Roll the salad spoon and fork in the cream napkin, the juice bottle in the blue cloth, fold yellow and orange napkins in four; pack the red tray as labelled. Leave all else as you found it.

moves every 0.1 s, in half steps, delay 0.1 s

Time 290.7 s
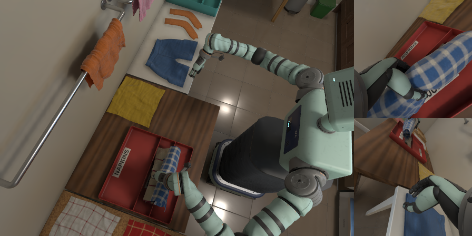C567 R542730414500600500428500431025t513520604i518558605m503558605e627707433 L502727273517598495594482470046t514497604i516437605m502439606e568687214

hold
hold
hold
hold
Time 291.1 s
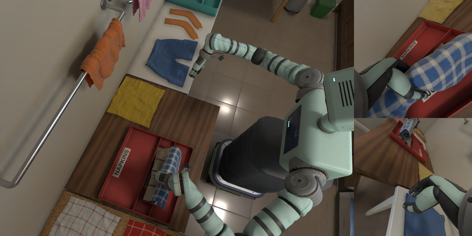C567 R542730414500600500428500431025t513520604i518558605m503558605e627707433 L502728273517598495594482470046t514497604i516437605m502439606e568687214

hold
L503492502
hold
hold
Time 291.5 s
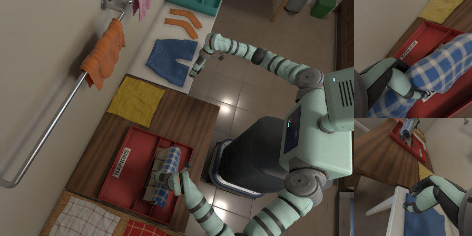C567 R542730414500600500428500431025t513520604i518558605m503558605e627707433 L503727273517598495594482470046t514497604i516437605m502439606e568687214

hold
hold
hold
L506502499
L508508498
